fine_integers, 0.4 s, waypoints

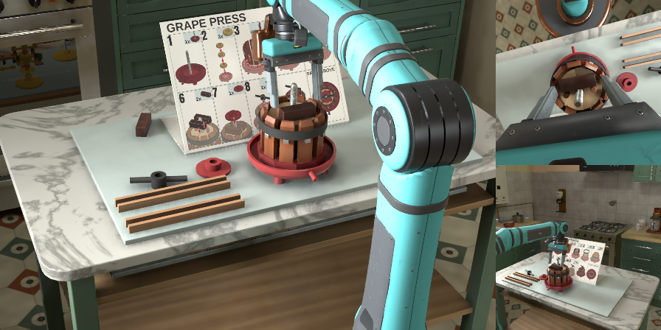R 491 -147 178, -23 5 -97, 22 98 0, 84. Camera -651 798 914, 69 -50 -52, -58 -81 1
49122,-14689,17823,-3196,-28818,-418,8388

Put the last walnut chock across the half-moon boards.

53923,-9698,23696,-1046,-28830,-168,8388
